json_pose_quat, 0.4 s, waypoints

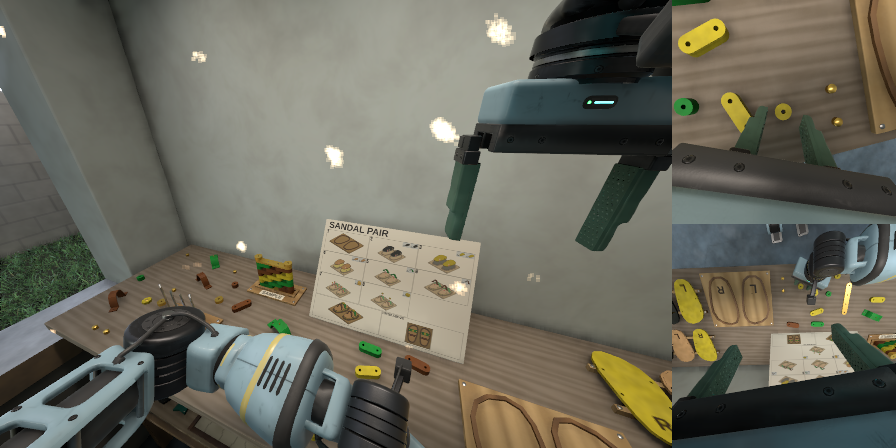R 412 -129 452, 0 0 -100, 0 100 0, 110. L 397 -52 41, 31 -22 -92, -59 -81 -1, 40. Base. Camera 194 15 549, 89 15 -43, 16 -99 0
{"right": {"position": [0.412, -0.129, 0.452], "rotation": [0.001, 0.001, -1.000, 0.000], "gripper": 0.110}, "left": {"position": [0.397, -0.052, 0.041], "rotation": [0.056, 0.933, -0.304, 0.186], "gripper": 0.040}, "base": [0.000, 0.000, 0.000]}

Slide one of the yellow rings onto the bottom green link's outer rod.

{"right": {"position": [0.412, -0.129, 0.451]}, "left": {"position": [0.405, -0.057, 0.018], "rotation": [0.057, 0.933, -0.303, 0.187]}}
